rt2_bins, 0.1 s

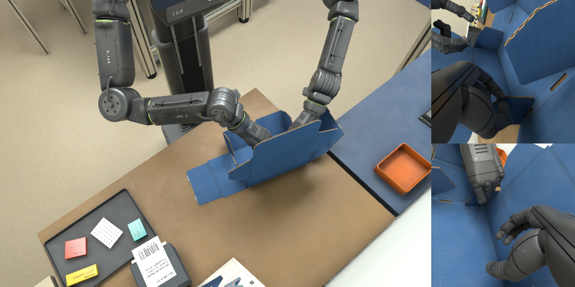R 534 -17 103, 3 2 -100, 74 67 3, 32, tips 12 17 105, 20 61 105, 5 62 105, -8 34 55, -18 33 49. L 573 116 46, 50 -4 -87, -5 100 -7, 0, tips 14 -36 89, 15 -47 92, 6 -37 53, -9 -36 47, -18 -35 43. Base. Camera 893 -281 938, -45 17 -88, 45 89 -6

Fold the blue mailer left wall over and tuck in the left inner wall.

0 128 128 129 128 128 128 153 128 128 128 128 128 128 128 128 128 128 128 128 129 128 129 128 128 128 128 128 128 255 128 128 128 128 128 128 128 128 128 128 128 128 128 128 128 128 128 128
